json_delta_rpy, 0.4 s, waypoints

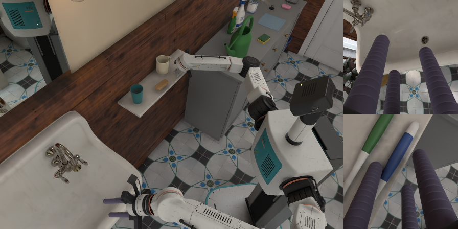R 317 -779 1011, -28 -61 -74, -74 -35 58, 46. L 807 163 1269, 79 -29 -53, -56 -70 -45, 46. Camera 699 531 2243, -13 -60 -79, -99 16 5

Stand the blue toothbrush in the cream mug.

{"right": {"position": {"x": -0.1, "y": 0.9, "z": -0.4}, "rotation": {"roll": 0.1, "pitch": 0.1, "yaw": 0.0}, "grip": 0.05}}
